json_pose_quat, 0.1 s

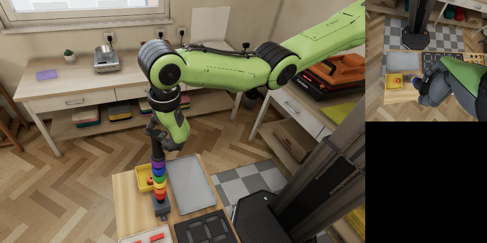R 680 -163 420, 42 -37 -83, -65 52 -55, 35, tips 14 20 124, 24 69 125, 6 72 124, -10 41 61. Base. Camera 772 172 815, -31 -65 -69, -92 38 5
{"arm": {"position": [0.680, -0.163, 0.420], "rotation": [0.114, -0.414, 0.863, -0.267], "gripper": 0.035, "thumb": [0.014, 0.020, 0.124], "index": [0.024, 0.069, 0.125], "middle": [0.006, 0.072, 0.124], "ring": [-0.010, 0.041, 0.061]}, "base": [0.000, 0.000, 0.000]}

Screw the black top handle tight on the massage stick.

{"arm": {"position": [0.682, -0.163, 0.421], "rotation": [0.059, -0.195, 0.932, -0.301], "gripper": 0.021, "thumb": [0.017, 0.035, 0.122], "index": [0.023, 0.065, 0.124], "middle": [0.006, 0.065, 0.123], "ring": [-0.010, 0.041, 0.059]}}
